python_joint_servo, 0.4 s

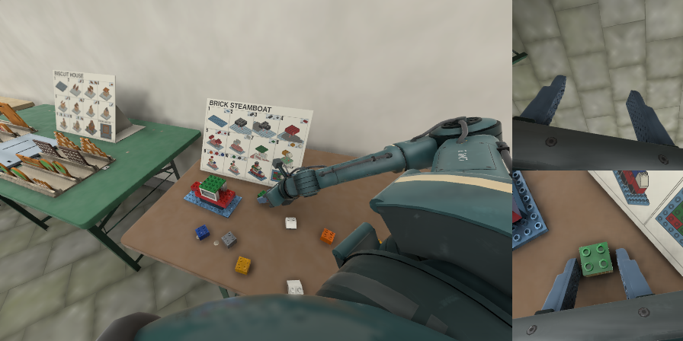R joints 93 82 -127 128 25 -38 -113, 422 -311 787, 64 13 -76, 21 -98 1, 43. L joints 85 79 -83 127 -89 92 112, 344 318 895, 0 -1 -100, -89 45 -1, 72. Torso joints 319. Base. Head -34 40. Camera 99 -48 1257, 63 -43 -64, -56 -83 0
right.servo_j([1.617, 1.431, -2.211, 2.238, 0.439, -0.669, -1.965])
right.gripper.move(0.043)
left.servo_j([1.490, 1.380, -1.450, 2.221, -1.556, 1.605, 1.948])
left.gripper.move(0.072)
torso.move(0.319)
base.move(0.000, 0.000, 0.000)
head.move(-0.599, 0.699)

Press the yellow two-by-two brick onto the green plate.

right.servo_j([1.673, 1.421, -2.210, 2.237, 0.610, -0.715, -2.081])
right.gripper.move(0.048)
left.servo_j([1.490, 1.380, -1.451, 2.220, -1.556, 1.605, 1.947])
